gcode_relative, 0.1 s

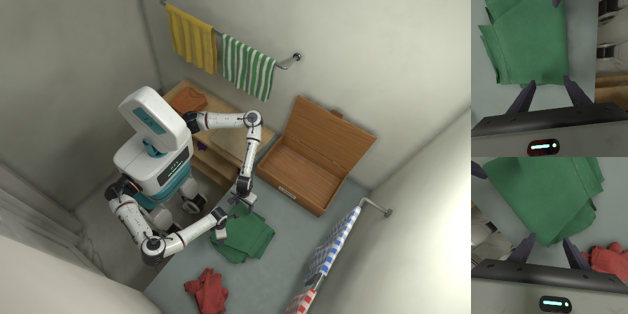R 449 -65 884, 5 -2 -100, 72 -69 5, 73. L 464 129 888, 11 0 -99, -99 4 -11, 73. Base. Camera 677 -376 2303, -26 44 -86, 82 57 5

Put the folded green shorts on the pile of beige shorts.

T1 G91 G1 X-4.3 Y1.1 Z-4.7 A-0.4 B-0.3 C7.8 S72.7
T2 G91 G1 X-6.5 Y-0.2 Z-5.4 A0.0 B0.3 C0.0 S73.3
